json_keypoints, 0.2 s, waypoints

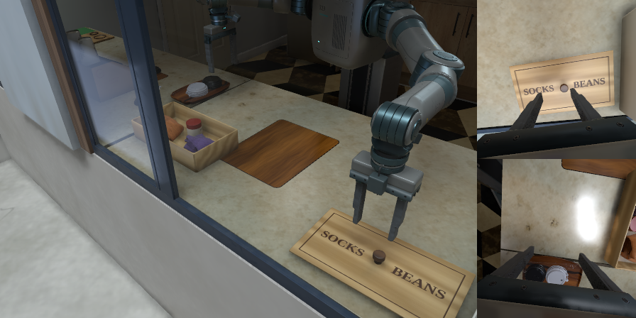R 484 -241 165, 0 0 -100, 97 25 0, 115. L 646 709 109, -1 -1 -100, -28 96 -1, 71. Base. Camera 1202 1098 726, -41 -72 -56, -85 53 -6
{"right": {"points": [484.3, -240.6, 285.0, 418.8, -257.3, 165.1, 549.5, -224.2, 164.9]}, "left": {"points": [646.9, 710.1, 228.5, 633.6, 752.5, 108.0, 658.8, 664.6, 109.0]}, "base": [0.0, 0.0, 0.000]}

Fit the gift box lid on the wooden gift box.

{"right": {"points": [484.5, -240.7, 284.9, 419.0, -257.3, 165.0, 549.6, -224.3, 164.7]}, "left": {"points": [644.5, 733.5, 210.3, 631.3, 777.4, 90.3, 656.6, 689.5, 90.2]}}
